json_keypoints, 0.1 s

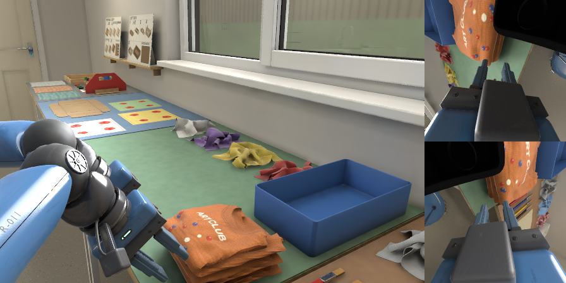R 341 -59 868, 62 -4 -78, 78 -7 62, 34. L 352 66 868, 62 -7 -79, -78 6 -62, 34. Base. Camera 162 -463 1209, 51 80 -32, 84 -54 0
{"right": {"points": [266.3, -54.3, 962.2, 319.5, -57.2, 851.3, 361.9, -61.0, 885.0]}, "left": {"points": [278.1, 73.7, 962.4, 331.0, 67.3, 851.6, 373.0, 63.9, 884.8]}, "base": [0.0, 0.0, 0.000]}

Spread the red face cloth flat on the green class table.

{"right": {"points": [269.9, -54.1, 975.8, 315.7, -56.4, 861.6, 360.2, -60.4, 892.4]}, "left": {"points": [281.7, 74.1, 975.5, 327.7, 67.8, 861.7, 371.7, 64.5, 892.3]}, "base": [0.0, 0.1, 0.000]}
